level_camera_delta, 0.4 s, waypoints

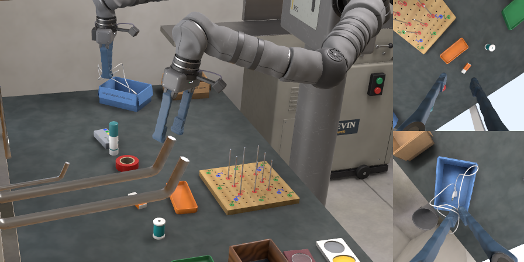R -250 803 1981, 0 100 0, -9 0 -100, 1. L -31 714 1413, -20 98 -4, -53 -14 -83, 62. Camera 899, 2 45 89, 100 -5 0

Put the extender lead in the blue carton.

R499516503500503500499 L500500500
